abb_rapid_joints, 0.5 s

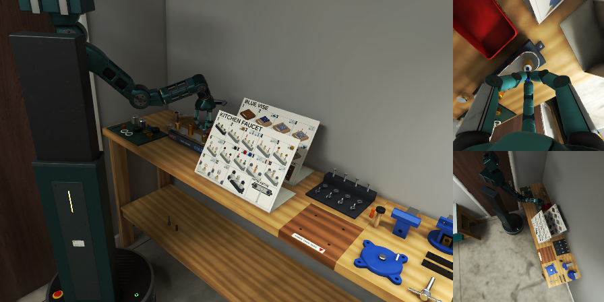R joints 77 38 71 31 -83 131, 255 -512 139, 0 0 -100, -91 42 0, 9, tips 0 -12 152, 11 6 152, -12 7 152. Torso joints 833. Base. Camera -1285 -526 791, 89 -6 -45, -4 -100 5
MoveAbsJ [76.9,37.7,71.3,30.5,-83.1,131.2], vmax, fine, tool0;
g_MoveTo 9.1;
Set_thumb [0.0,-12.4,151.8];
Set_index [10.8,6.2,151.9];
Set_middle [-11.9,6.9,152.1];
Set_torso [832.6];
Set_base [0.0,0.0,0.0];

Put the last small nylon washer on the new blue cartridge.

MoveAbsJ [76.9,36.5,66.7,31.0,-78.0,128.2], vmax, fine, tool0;
g_MoveTo 0.0;
Set_thumb [0.0,0.6,144.7];
Set_index [-6.2,-3.8,140.9];
Set_middle [6.0,-3.1,140.9];
